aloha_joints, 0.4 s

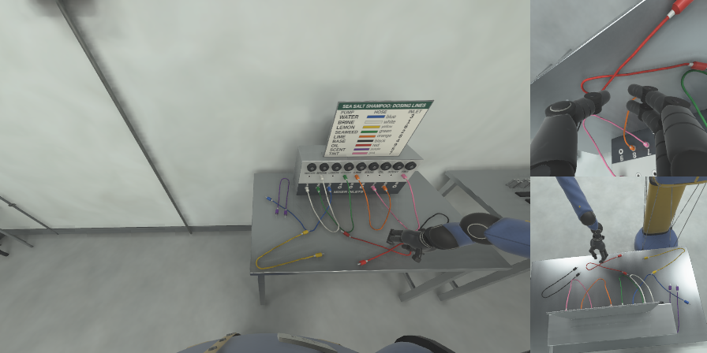R joints 82 93 -118 120 -39 -30 49, 514 -635 955, 36 -11 -92, 54 83 11, 28, tips 0 -26 177, 15 25 178, -15 25 178. Torso joints 923. Base. Camera 136 -12 1744, 73 -1 -68, -1 -100 -1
[1.440, 1.624, -2.052, 2.099, -0.678, -0.526, 0.851, 0.18, 0.000, -0.026, 0.177, 0.015, 0.025, 0.178, -0.015, 0.025, 0.178, 0.923, 0.000, 0.000, 0.000]

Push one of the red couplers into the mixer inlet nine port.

[1.459, 1.686, -2.135, 2.116, -0.472, -0.431, 0.451, 0.18, 0.000, -0.025, 0.177, 0.015, 0.025, 0.178, -0.015, 0.024, 0.178, 0.926, 0.000, 0.000, 0.000]
